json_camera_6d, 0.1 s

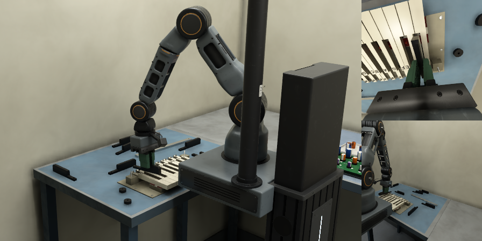R -115 147 1710, 5 97 23, -67 21 -72, 11. Base. Camera 735, 2 -95 -30
{"arm": {"position": [-0.115, 0.147, 1.710], "rotation": [0.744, 0.116, -0.658, -0.666, 0.208, -0.716], "gripper": 0.011}, "base": [0.000, 0.000, 0.000]}

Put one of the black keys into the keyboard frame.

{"arm": {"position": [-0.114, 0.151, 1.713], "rotation": [0.743, 0.116, -0.659, -0.666, 0.220, -0.713], "gripper": 0.000}, "base": [0.000, 0.000, 0.000]}
